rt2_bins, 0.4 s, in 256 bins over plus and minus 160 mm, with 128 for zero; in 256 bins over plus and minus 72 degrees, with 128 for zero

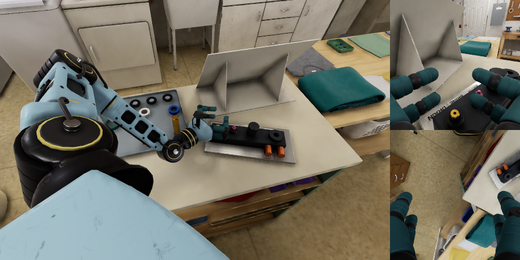R 541 -178 488, 0 0 -100, 0 100 0, 112, tips 19 -66 131, 19 66 131, -19 66 131, -19 -66 131. L 476 306 117, 100 -6 -3, -6 -100 0, 38, tips 18 27 112, 19 -27 111, -19 -26 111, -19 27 111. Base. Head 46 52. Camera 106 56 598, 42 44 -79, 72 -69 0

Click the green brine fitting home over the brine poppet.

0 128 128 128 128 128 128 0 128 128 128 128 128 128 128 128 128 128 128 128 128 128 138 128 131 128 119 128 132 131 128 125 131 128 124 131 128 132 131 128 128 128 128 128
